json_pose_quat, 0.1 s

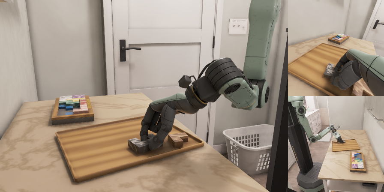R 474 293 30, 42 25 -87, 57 -82 3, 8, tips 19 37 148, 22 77 150, 8 52 87, -14 48 77. Base. Camera 455 892 316, 5 -97 -25, -100 -5 -1
{"arm": {"position": [0.474, 0.293, 0.030], "rotation": [0.060, -0.923, -0.292, -0.245], "gripper": 0.008, "thumb": [0.019, 0.037, 0.148], "index": [0.022, 0.077, 0.150], "middle": [0.008, 0.052, 0.087], "ring": [-0.014, 0.048, 0.077]}, "base": [0.000, 0.000, 0.000]}

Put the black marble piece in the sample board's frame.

{"arm": {"position": [0.488, 0.282, 0.050], "rotation": [0.059, -0.924, -0.286, -0.246], "gripper": 0.000, "thumb": [0.024, 0.074, 0.133], "index": [0.027, 0.044, 0.135], "middle": [0.008, 0.052, 0.083], "ring": [-0.014, 0.048, 0.074]}}
